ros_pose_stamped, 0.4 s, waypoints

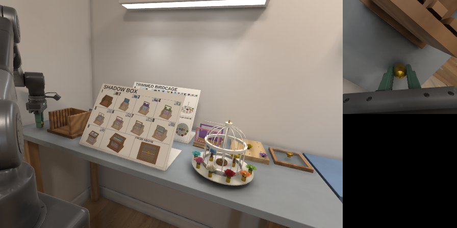R 529 501 828, 0 0 -100, -79 -61 0, 25. Base. Camera -93 -362 1162, 93 26 -25, 29 -95 9
pose: {position: {x: 0.5289, y: 0.5008, z: 0.8279}, orientation: {x: -0.897, y: 0.441, z: 0.001, w: 0.000}}
gripper: {position: 0.0251}
base: {forward: 0.0000, left: 0.0000, turn_left: 0.000}

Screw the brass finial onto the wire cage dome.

pose: {position: {x: 0.4857, y: 0.4430, z: 0.9091}, orientation: {x: -0.897, y: 0.441, z: 0.001, w: 0.000}}
gripper: {position: 0.0173}
base: {forward: 0.0001, left: -0.0002, turn_left: 0.000}
